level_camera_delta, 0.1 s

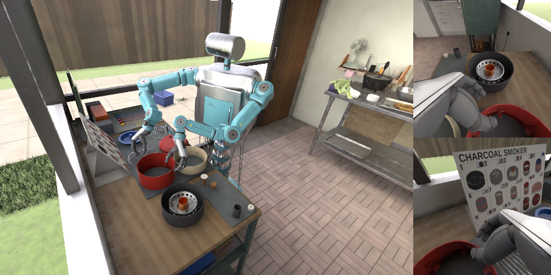R -330 687 876, 16 80 -58, -92 34 20, 26, tips 15 26 124, 21 67 125, 4 67 125. L -146 688 789, -54 80 -26, -76 -34 56, 51, tips 16 -13 124, 21 -80 126, 4 -80 125. Base. Camera 832, 3 55 84, 100 -5 0

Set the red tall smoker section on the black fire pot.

R500502500500500500501t500500500i500500500m500500500 L500502500500500500497t500496500i500503500m500503500
